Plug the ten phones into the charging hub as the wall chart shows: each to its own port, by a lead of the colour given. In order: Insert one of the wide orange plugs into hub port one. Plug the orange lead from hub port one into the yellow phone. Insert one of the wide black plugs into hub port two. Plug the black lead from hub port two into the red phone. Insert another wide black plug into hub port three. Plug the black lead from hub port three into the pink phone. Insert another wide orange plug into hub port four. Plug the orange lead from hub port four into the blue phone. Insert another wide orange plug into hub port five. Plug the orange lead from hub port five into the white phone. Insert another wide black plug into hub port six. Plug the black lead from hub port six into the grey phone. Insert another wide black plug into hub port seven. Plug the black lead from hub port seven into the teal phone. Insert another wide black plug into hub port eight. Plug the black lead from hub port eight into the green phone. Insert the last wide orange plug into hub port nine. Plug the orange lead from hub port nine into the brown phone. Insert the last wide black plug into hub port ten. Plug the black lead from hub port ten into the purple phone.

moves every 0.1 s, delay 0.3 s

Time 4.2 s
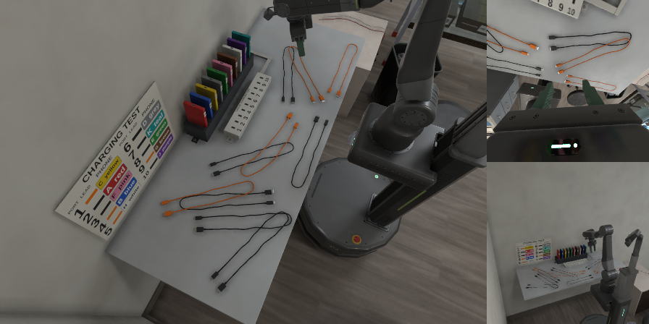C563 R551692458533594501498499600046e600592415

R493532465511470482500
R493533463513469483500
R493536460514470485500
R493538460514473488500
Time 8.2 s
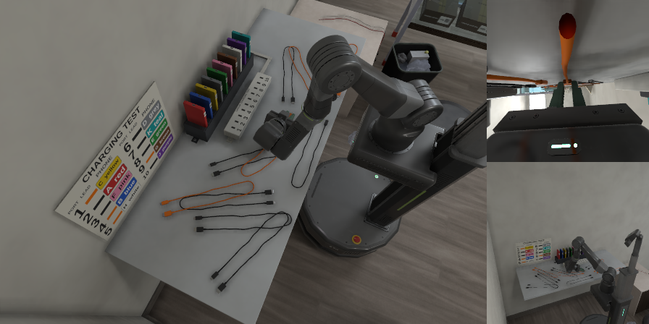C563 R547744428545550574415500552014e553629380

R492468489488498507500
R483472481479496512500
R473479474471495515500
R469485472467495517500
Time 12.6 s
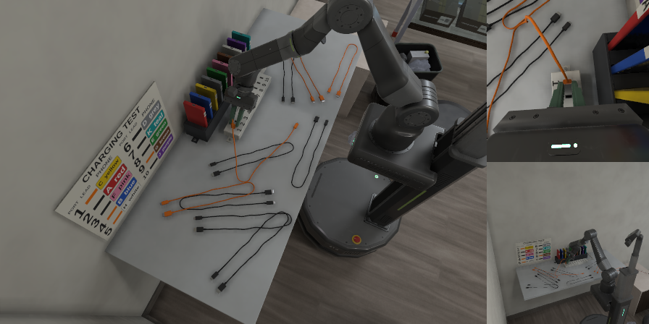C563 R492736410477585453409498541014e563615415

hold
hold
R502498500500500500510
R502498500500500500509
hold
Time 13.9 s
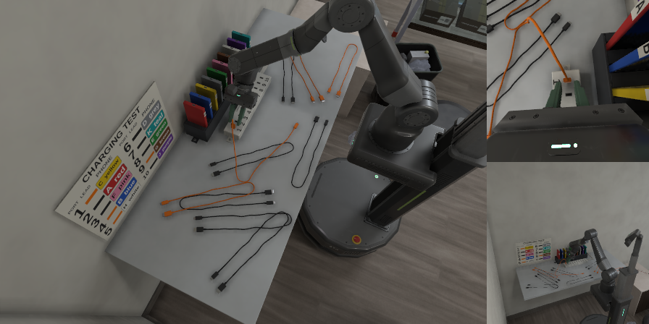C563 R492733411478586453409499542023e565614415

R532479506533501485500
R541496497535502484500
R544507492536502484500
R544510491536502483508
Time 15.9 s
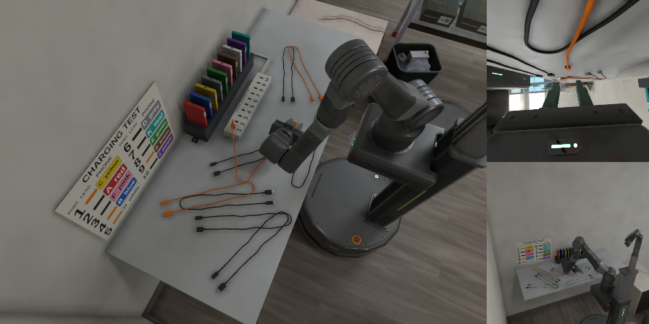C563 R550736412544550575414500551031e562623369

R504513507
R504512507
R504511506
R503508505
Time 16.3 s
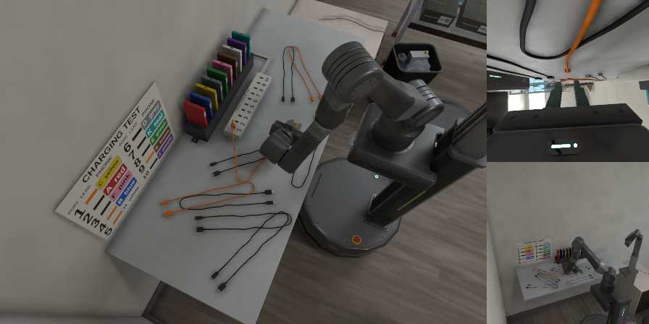C563 R550739414544550575414500551020e560625370

R503504503
hold
R501500501500500501500
R500500501500500501479
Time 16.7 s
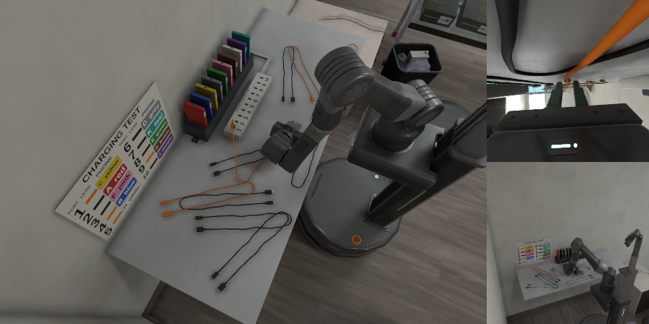C563 R552743416544550575414500551020e557628370

hold
R501499500
hold
hold
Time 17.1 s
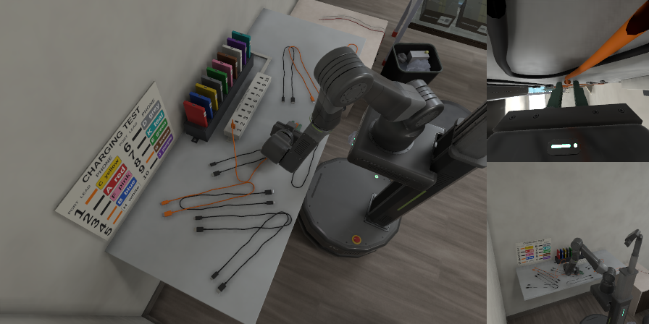C563 R552744417544550575414500551020e556628370

hold
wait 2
R500494499
R499486498499500500500
R496474497496500502500
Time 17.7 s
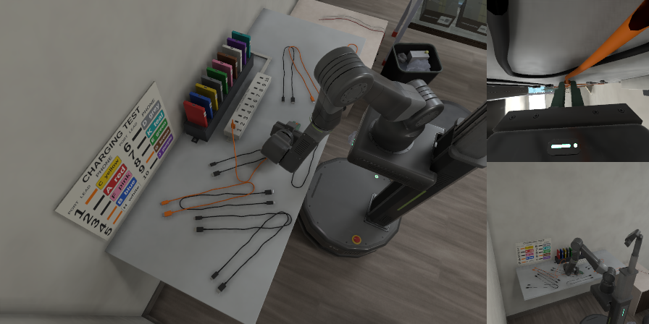C563 R552744417544550575414500551010e557628370

R491465496492500505500
R477461498486499508500
R462461501480498511500
R454462503475498514500
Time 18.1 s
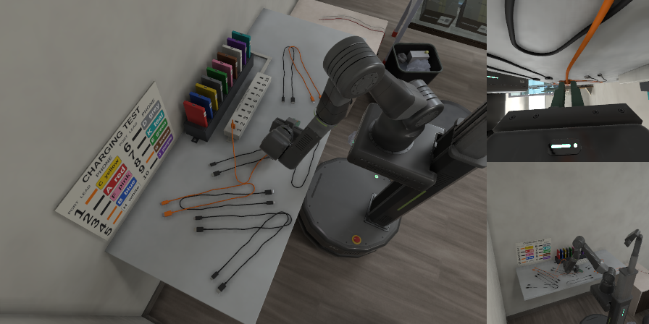C563 R550736415543554572414500551010e561623372

R452463503472498515500
R452463503470498516500
R452463504468497517500
R452462504467497517500
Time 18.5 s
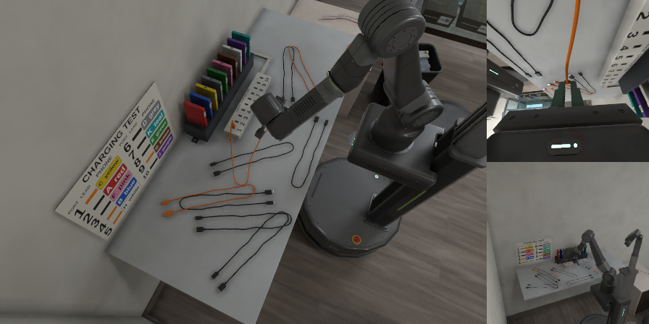C563 R533719416529581551413500549010e576605385

R451462503468498517500
R451463503469498515500
R453466504470498514500
R457482506473498512500
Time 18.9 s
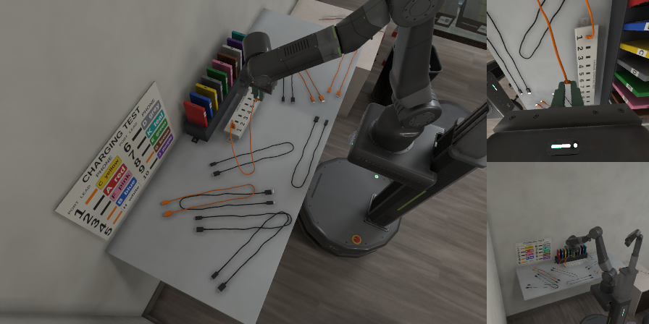C563 R511703417504600506411500545010e587597399

R462500508478498510500
R468512509485499507500
R476516509491500504500
R481513508
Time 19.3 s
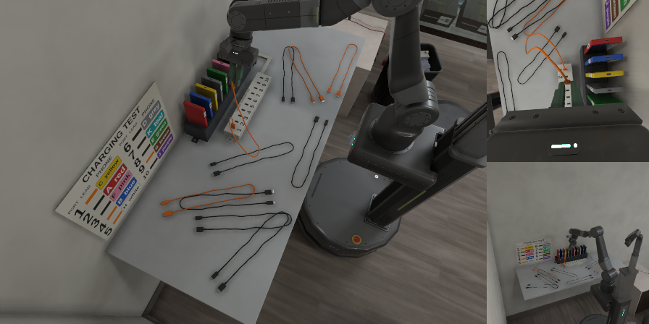C563 R490692420484592465409500542010e583600410

R483508508
R488504505
R494502503
R498499501
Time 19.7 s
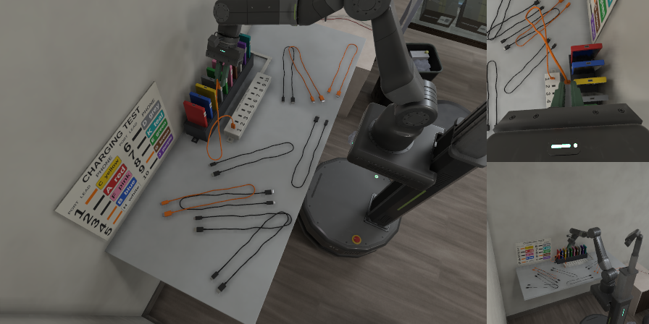C563 R479697424479587455409500542010e572608417

hold
R501500500
R501500500
hold
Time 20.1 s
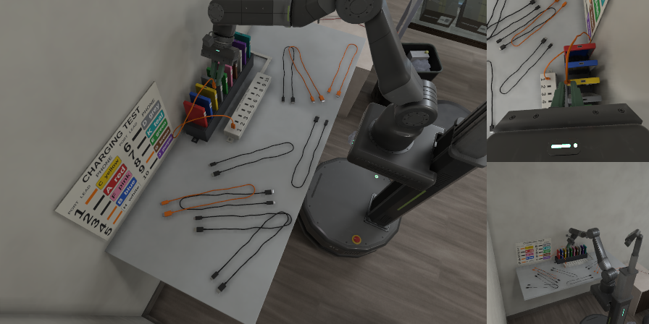C563 R476698426479587455409500542010e569611418

hold
hold
hold
hold
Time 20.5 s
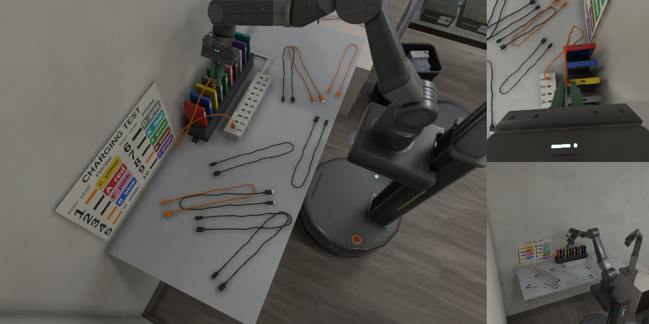C563 R476698426479587455409500542010e568611418

hold
hold
hold
hold
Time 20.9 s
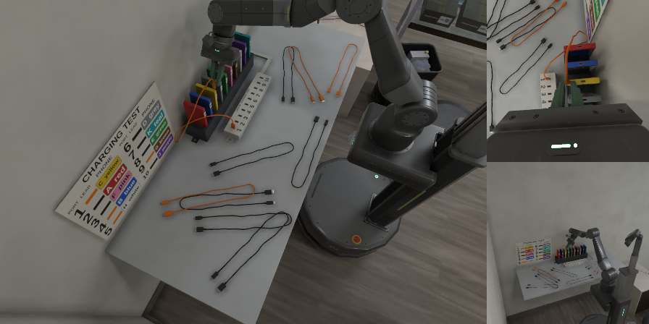C563 R476698426479587455409500542010e568611418

hold
hold
R495500503499499501500
R489500505497499501500
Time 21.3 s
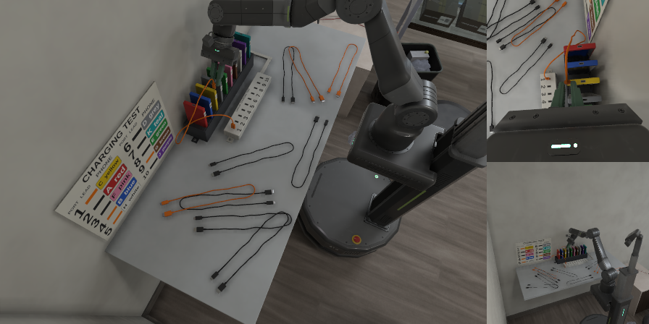C563 R476698426479587455409500542010e568611418

R486501506497499501500
R488500505497499501500
R491499504
R494500503
R496501501500500501500
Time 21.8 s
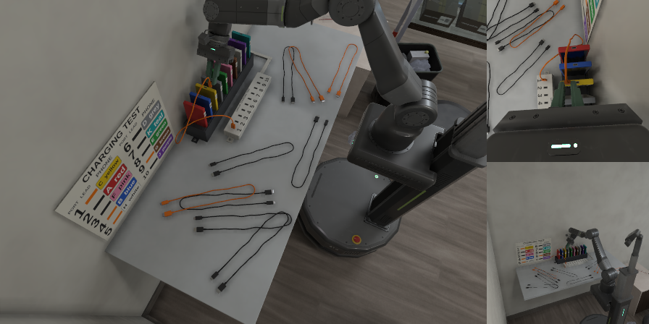C563 R472698427479585452409500540010e565615420

R499502500
R501503500
R501504500
R501505500
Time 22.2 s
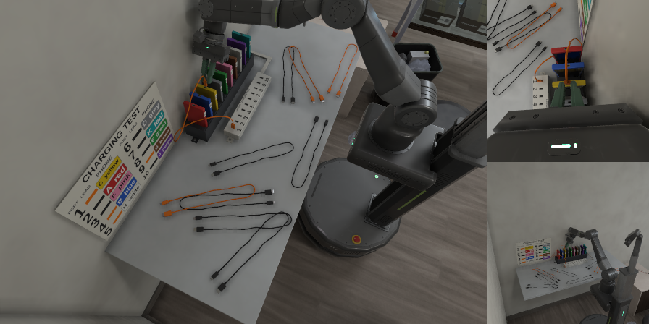C563 R468699429479584451408500540010e562618422

R501507500
R501509500
R501511500
hold
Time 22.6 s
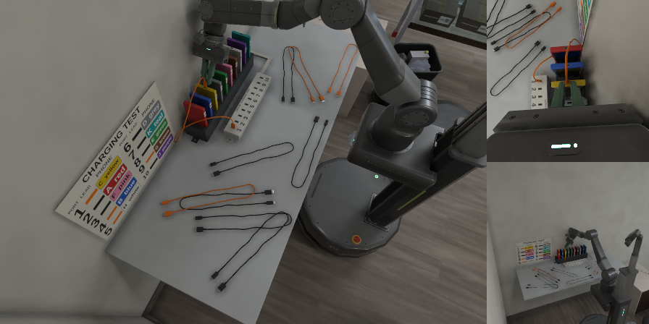C563 R468700429478584450408500540010e562618422

hold
R501502499
R501499499
R501498499
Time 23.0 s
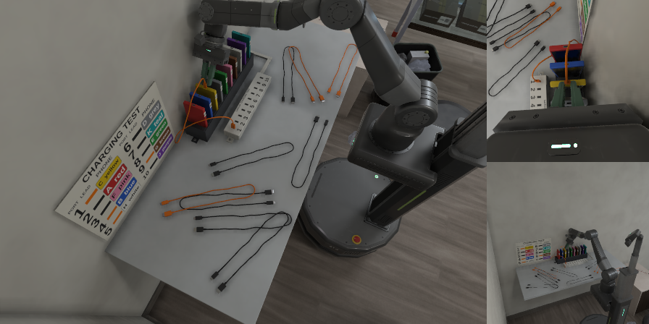C563 R468702429478584450408500540010e561619423

R502498500
R502498500
hold
hold
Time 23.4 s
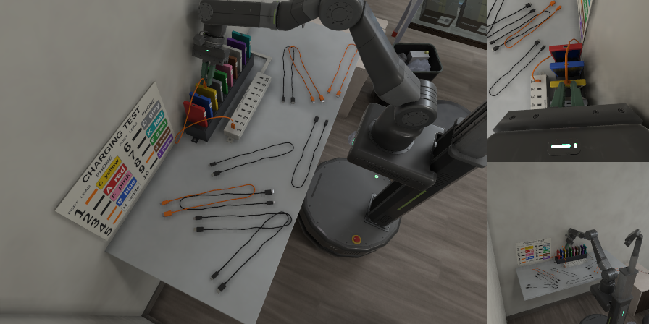C563 R468702429479584451408500540010e561619422

R501498500500500500510
R501498500500500500509
hold
hold
R502497501
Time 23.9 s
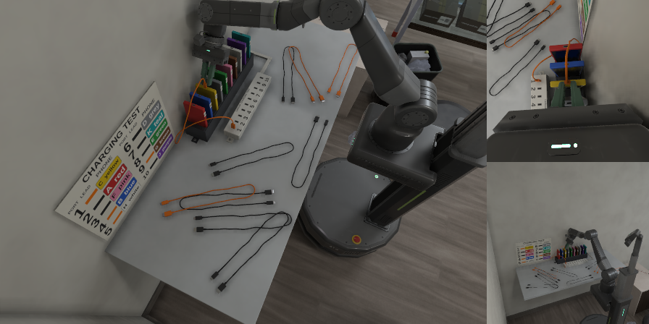C563 R468701429479585451408500540010e561619422

R504491505
R506482509
R509469515503500499500
R514461515507501497500
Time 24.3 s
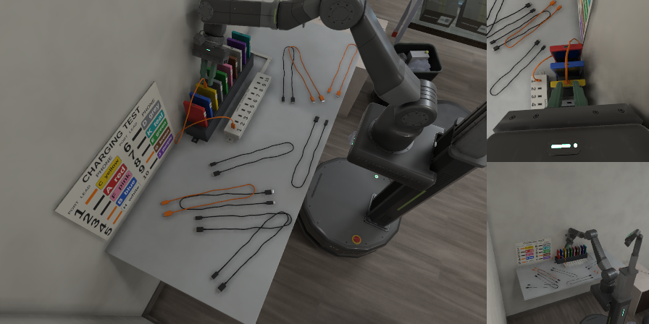C563 R468700429479584451408500540019e561619422

R524460507511506495500
R534468494513514493500
R539482479514525491500
R540494470514532490512
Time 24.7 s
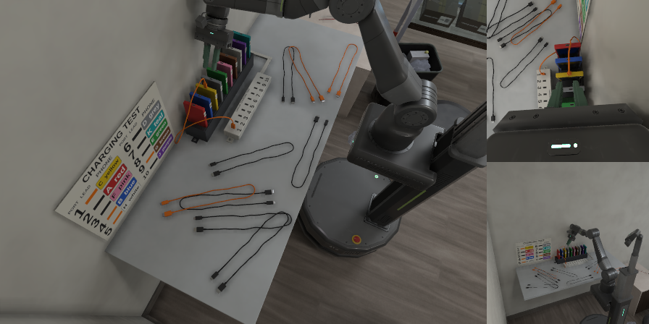C563 R473687435481588457409500542019e566614422

R537499469512534489500
R533500473509535488500
R531501475507536487500
R530500475506537486500
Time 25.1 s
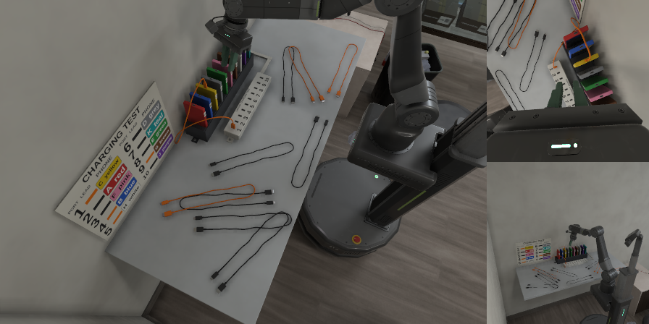C563 R490680425482597484433500574019e584599410

R530500475504537485500
R529502476501538485500
R527505476498539485500
R524508475496539485500
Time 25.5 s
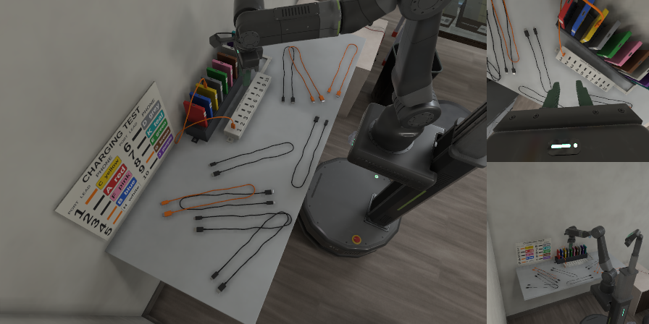C563 R502680414498600500482500598031e591595401

R520512475495538486500
R516517475493538487500
R511521476490539488500
R507523477489539490500
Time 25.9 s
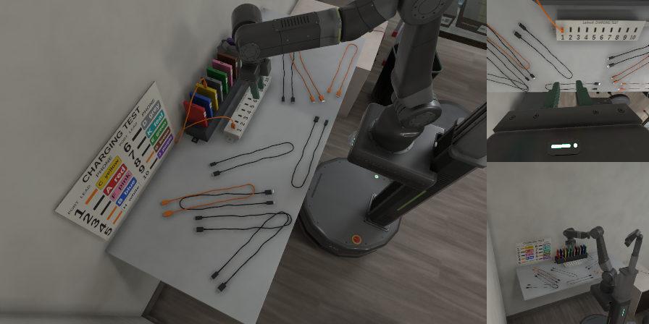C563 R513683402518598492540500592031e590595398

R503526480488539492500
R499527481487539494500
R496528483486539496500
R494530483485539498500
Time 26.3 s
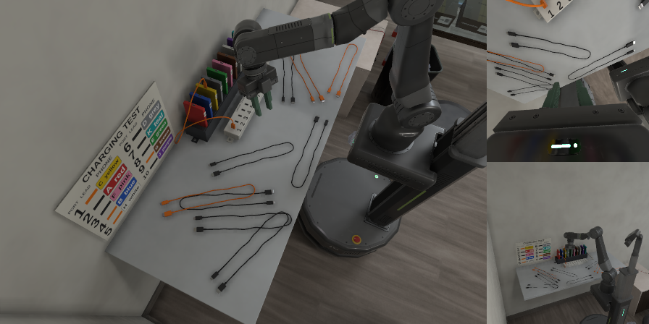C563 R517693392522591466584500554031e587597399

R493531484485539500500
R491530483486539502500
R487529482487539504500
R482528482488539506500
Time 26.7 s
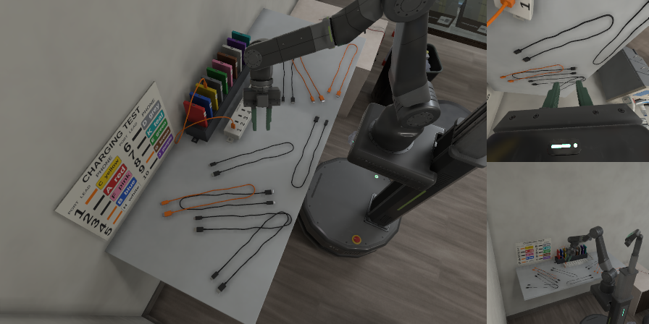C563 R515707384499580440600500498031e585598403

R477524484489536507500
R474518486491532507500
R473512489494528507500
R473509491495524507500
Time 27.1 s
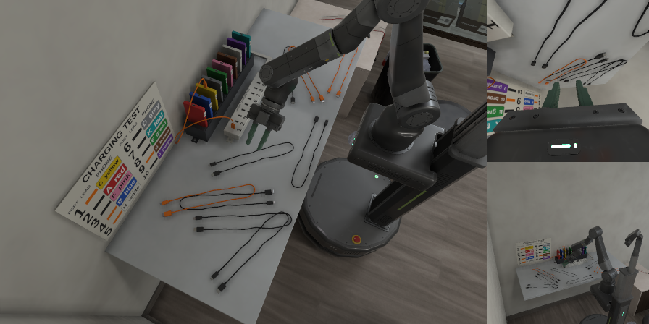C563 R508719375458567439582500443031e583599404

R472507491496521507500
R471507491497519507500
R473512492498515505500
R476516494499510504500
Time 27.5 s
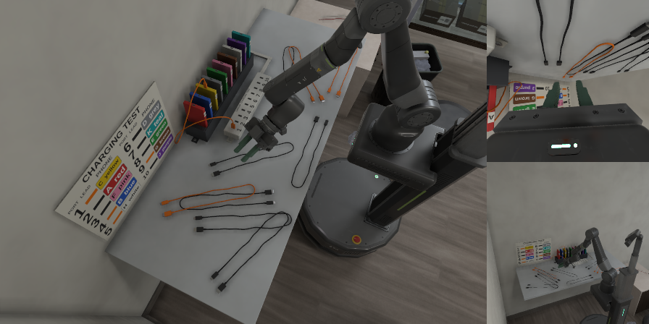C563 R495725370430556455553499415031e575605402

R482516495
R489514497
R495510498
R498505499
